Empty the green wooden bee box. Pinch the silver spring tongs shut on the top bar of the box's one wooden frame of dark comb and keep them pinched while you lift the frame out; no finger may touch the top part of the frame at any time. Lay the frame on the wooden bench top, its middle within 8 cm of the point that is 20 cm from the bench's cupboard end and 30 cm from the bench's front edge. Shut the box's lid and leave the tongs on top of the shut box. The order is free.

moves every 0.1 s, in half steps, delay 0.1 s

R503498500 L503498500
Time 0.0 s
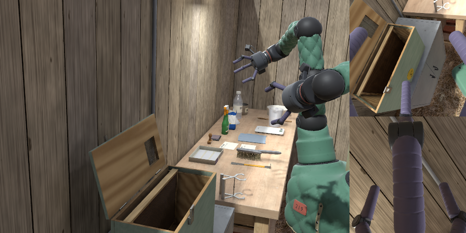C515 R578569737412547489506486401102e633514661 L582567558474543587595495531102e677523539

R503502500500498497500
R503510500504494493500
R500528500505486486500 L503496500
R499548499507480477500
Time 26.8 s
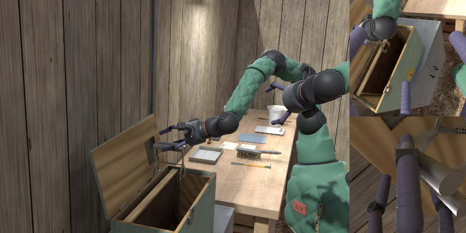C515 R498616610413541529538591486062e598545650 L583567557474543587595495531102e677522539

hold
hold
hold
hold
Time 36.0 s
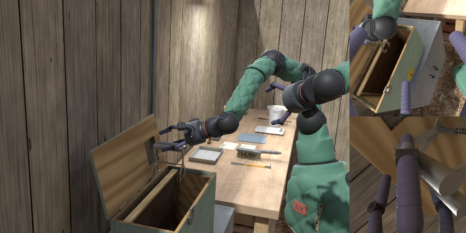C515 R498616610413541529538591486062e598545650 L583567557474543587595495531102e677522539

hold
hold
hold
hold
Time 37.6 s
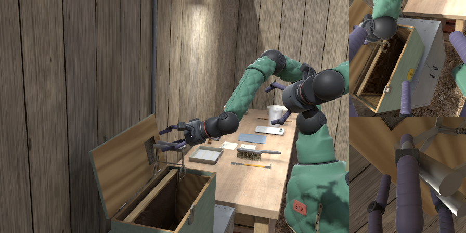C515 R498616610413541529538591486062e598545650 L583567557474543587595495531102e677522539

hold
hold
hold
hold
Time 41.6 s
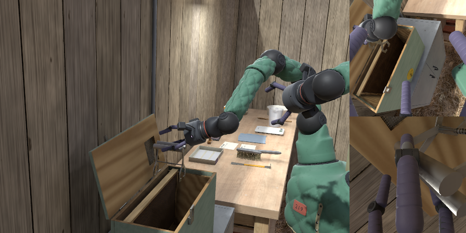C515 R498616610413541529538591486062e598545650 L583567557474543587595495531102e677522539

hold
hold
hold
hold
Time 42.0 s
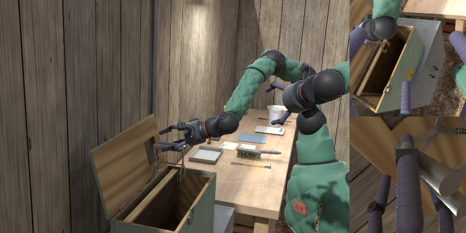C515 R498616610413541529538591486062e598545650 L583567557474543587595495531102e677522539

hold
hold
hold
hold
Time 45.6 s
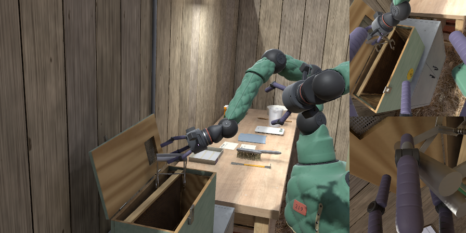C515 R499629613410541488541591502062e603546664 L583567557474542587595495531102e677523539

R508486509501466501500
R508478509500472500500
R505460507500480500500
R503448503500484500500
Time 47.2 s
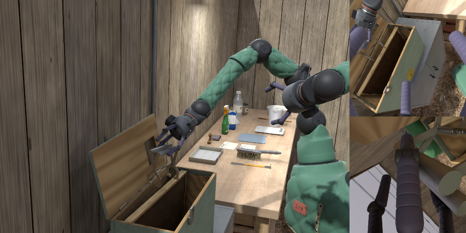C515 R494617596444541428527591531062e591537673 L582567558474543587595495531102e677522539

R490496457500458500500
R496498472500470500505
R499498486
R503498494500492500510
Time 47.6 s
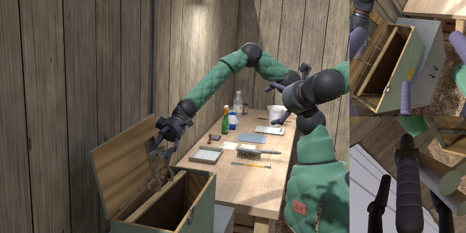C515 R492617590461541418520591536062e581541671 L582567558474543587595495531102e677522539

R504500498500498500500
hold
R503500500
R503500500500500500504
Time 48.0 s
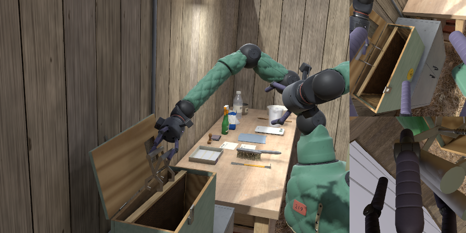C515 R492618589463541417520591536073e580542670 L583567558474543587595495531102e677522539

R503500500
R504500501500500500506
R504500501
R503500503
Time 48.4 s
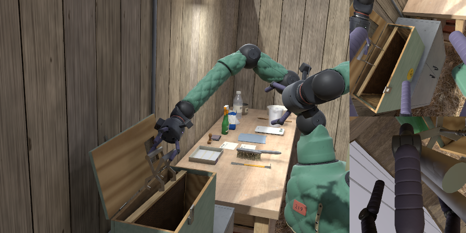C515 R492619589463541417520591536085e580542670 L582567558474543587595495531102e677522539

hold
hold
R503496500
hold
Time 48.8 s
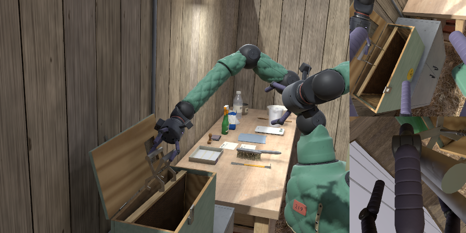C515 R492619589463541417520591536085e580542670 L582567558474543587595495531102e677522539

hold
R503500497
R501506496
R498514493500500503500
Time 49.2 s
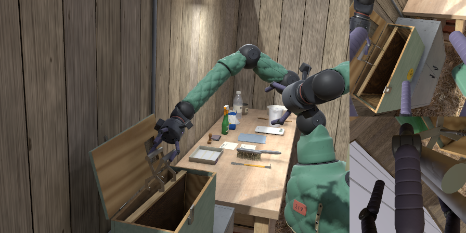C515 R492619589463541417520591536085e580542670 L582567558474543587595495531102e677522539

R498518490
R497522492
R500522494
R501522499
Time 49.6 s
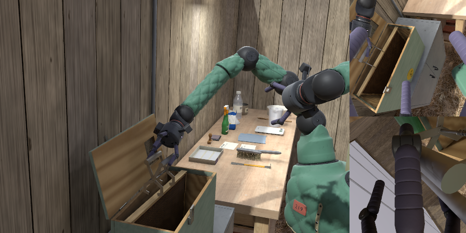C515 R491623587462541417519591536085e578544669 L582567558474543587595495531102e677522539

R503520500
R503520500
R503518500
R504516501
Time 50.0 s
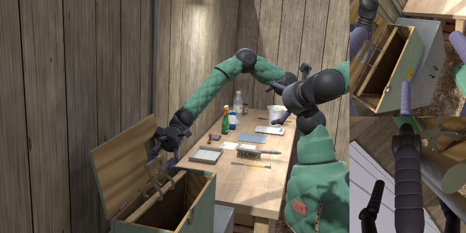C515 R491627587462541417519591536085e576547668 L583567558474543587595495531102e677522539

R504510501500500500485
R503504503
R504498504500500500460
R504496504500500500460
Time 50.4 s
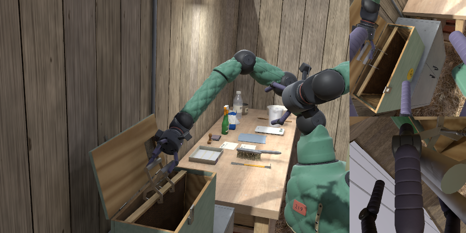C515 R491629587462541417519591536084e575548668 L582567558474543587595495531102e677522539

R504494504500500500460
hold
hold
hold
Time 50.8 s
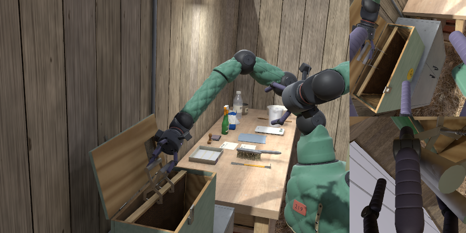C515 R491629587462541417519591536079e575548668 L582567557474543587595495531102e677522539

hold
R503492503
R504488501
R504482501
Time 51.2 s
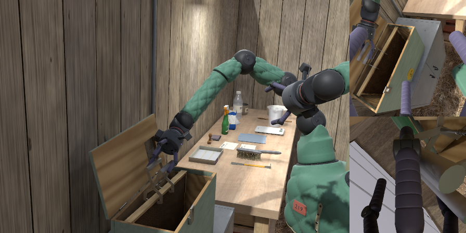C515 R491629588462541417519591536079e575548668 L582567558474543587595495531102e678522539

R507476501
R513466498500498503500
R521460495502496504500
R529450491502496507500
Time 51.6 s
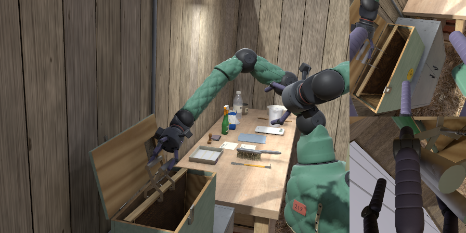C515 R492626588463541417519591537079e576546669 L582567558474543587595495531102e678522540

R538440488502496507500
R546430485502496510500
R553420483503494511500
R556408483505494512500
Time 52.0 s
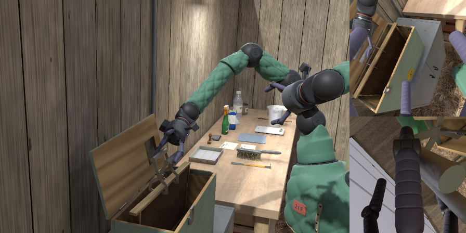C515 R497618586463541417514591538079e582541669 L582567558474543587595495531102e678522540

R559398483505492512500
R559390483505494515500
R556388483505494515500
R556386483507494517500
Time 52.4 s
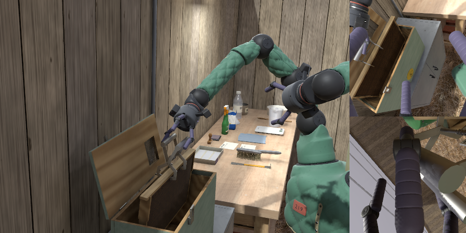C515 R505605583463541417508591541079e592532671 L582567558474543587595495531102e677522539

R553384483507496517500
R553384483505496518500
R552382484505498518500
R552384484505498518500
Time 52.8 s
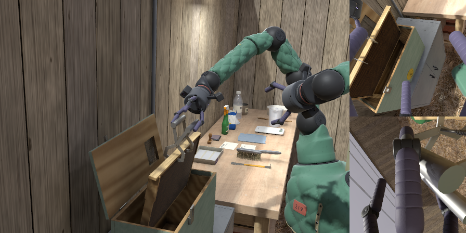C515 R514585580461540417498590544079e603524674 L582567558474543587595495531102e677522539

R549384487505498518500
R546390488504498517500
R539402489504498514500
R532422491503500511500
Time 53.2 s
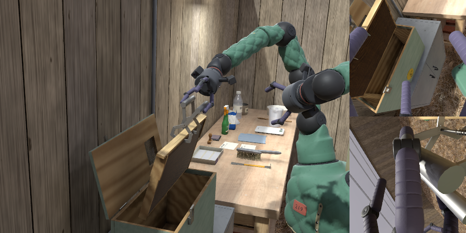C515 R521568577458539418490588546079e614520677 L583567558474543587595495531102e677522539

R524442494502500510500
R515462498502500507500
hold
hold
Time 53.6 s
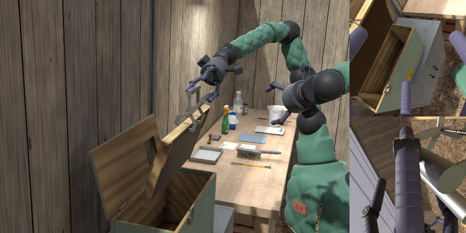C515 R525560576457538418487587548079e618518679 L582567557474543587595495531102e677523539

hold
hold
hold
hold
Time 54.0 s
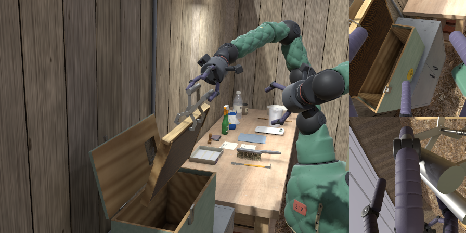C515 R525560576457538418487587547079e619518680 L582567557474543587595495531102e677522539

hold
hold
hold
hold
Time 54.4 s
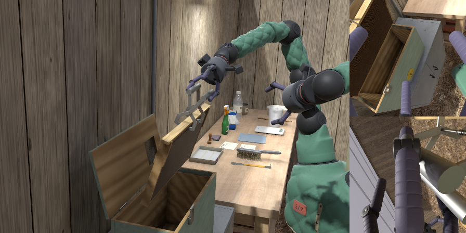C515 R525560576457538418487587547079e619518680 L582567557474543587595495531102e677522539

hold
hold
hold
hold
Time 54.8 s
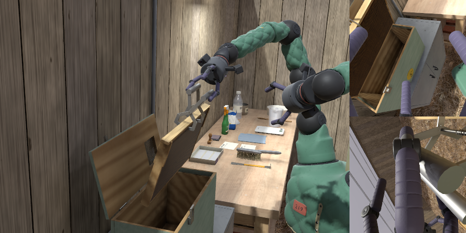C515 R525560576457538418487587547079e619518680 L582567557474543587595495531102e677522539

hold
hold
hold
hold
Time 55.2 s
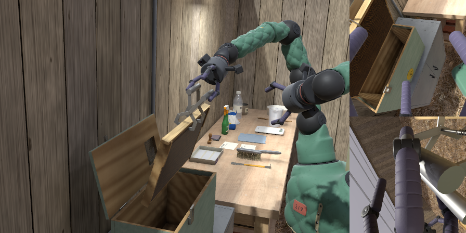C515 R525560576457538418487587547079e619518680 L582567557474543587595495531102e677522539

hold
hold
hold
hold
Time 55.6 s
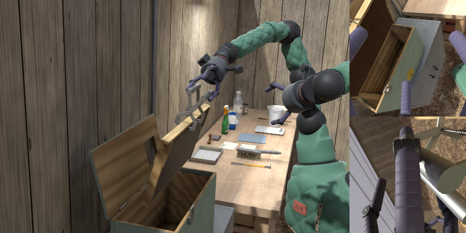C515 R525560576457538418487587547079e619518680 L582567557474543587595495531102e677522539

hold
hold
hold
hold
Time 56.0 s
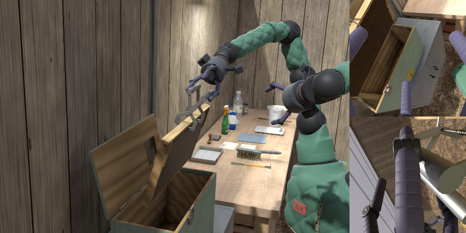C515 R525560576457538418487587547079e619518680 L582567557474543587595495531102e677522539

hold
hold
hold
hold
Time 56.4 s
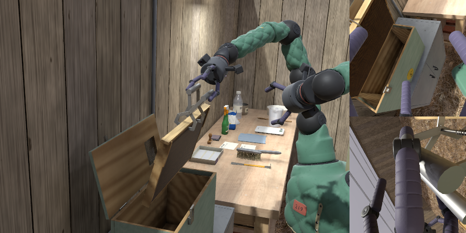C515 R525560576457538418487587547079e619518680 L582567557474543587595495531102e677522539

hold
hold
hold
hold
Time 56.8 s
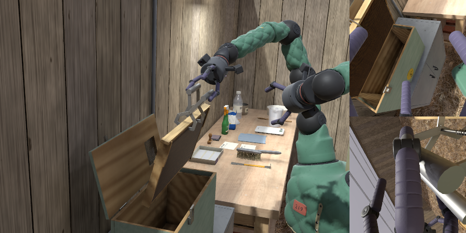C515 R525560576457538418487587547079e619518680 L582567557474543587595495531102e677522539

hold
hold
hold
hold
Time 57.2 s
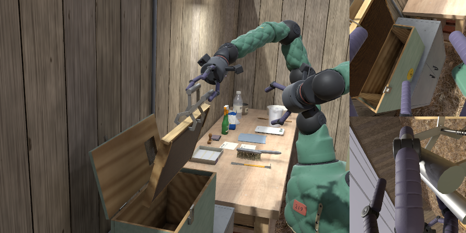C515 R525560576457538418487587547079e619518680 L582567557474543587595495531102e677522539

hold
hold
hold
hold
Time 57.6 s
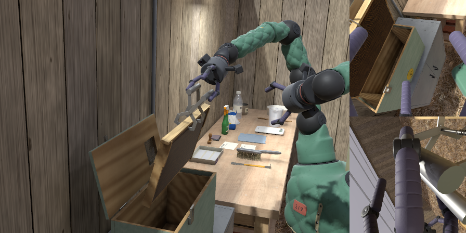C515 R525560576457538418487587547079e619518680 L582567557474543587595495531102e677522539

hold
hold
hold
hold
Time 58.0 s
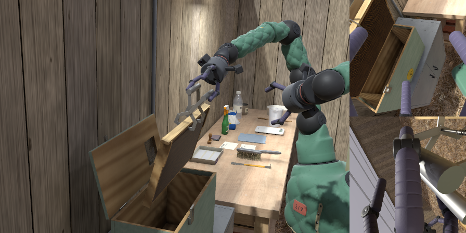C515 R525560576457538418487587547079e619518680 L582567557474543587595495531102e677522539

hold
hold
hold
hold
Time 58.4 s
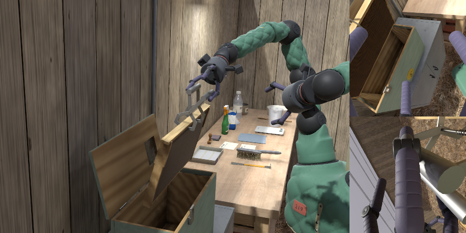C515 R525560576457538418487587547079e619518680 L582567557474543587595495531102e677522539

hold
hold
hold
hold
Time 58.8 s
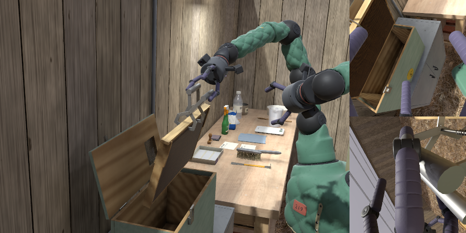C515 R525560576457538418487587547079e619518680 L582567557474543587595495531102e677522539

hold
hold
hold
hold
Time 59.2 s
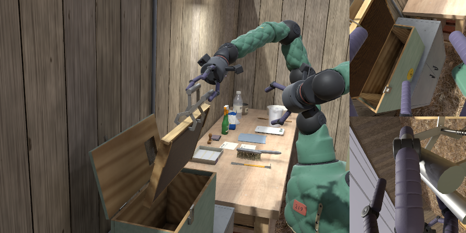C515 R525560576457538418487587547079e619518680 L582567557474543587595495531102e677522539

R509494514
R514494529
R524494554
R535494577500502503500
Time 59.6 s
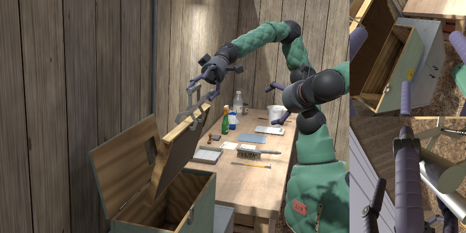C515 R525560577457538418487587547079e620518680 L582567557474543587595495531102e677522539

R547494604
R554494626500504503500
R559496641501506501500
R561496651501508501500
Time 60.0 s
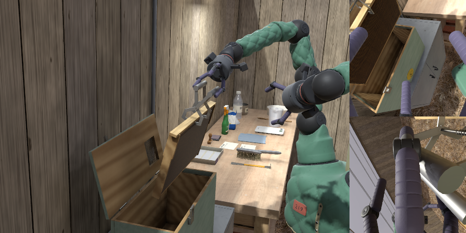C515 R532559595455537419488588547079e630517688 L583567558474542587595495531102e677522539

R561496654500510500500
R562496655500512500500
R561496657499514499500
R558496657499516501500
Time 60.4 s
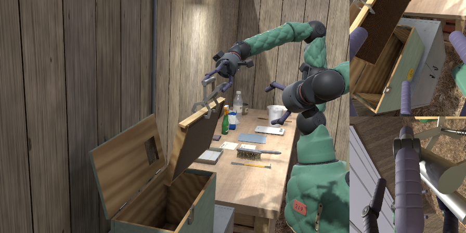C515 R541559619452537421491588546079e650518693 L582567558474543587595495531102e677523539

R557496658497518500500
R556496657497520500500
R553498654499520499500
R548498650499522499500
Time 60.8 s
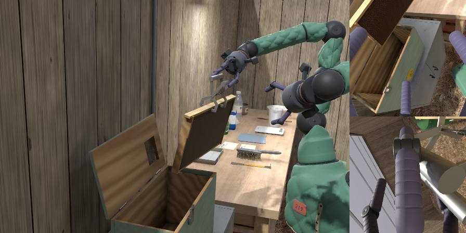C515 R550559644445535424497590544079e667517685 L583567558474543587595495531102e677523539

R545500648499522499500
R542504648497522497500
R540508651497524497500
R540514656496526496500
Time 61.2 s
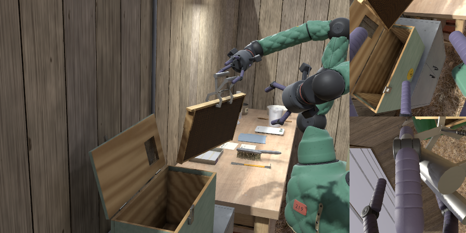C515 R556560668437535430504591542079e667514667 L582567557474543587595495531102e677523539

R539522661494528497500
R538528665493530496500
R536534664493530496500
R533538664493530496500
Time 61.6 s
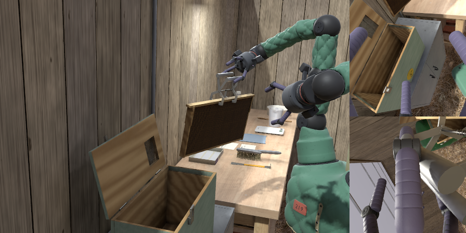C515 R562564693428534439512592537079e651511661 L582567558474542587595495531102e677523539

R532546663493530496500
R530552661491532495500
R527558659491532495500
R526560657491532495500
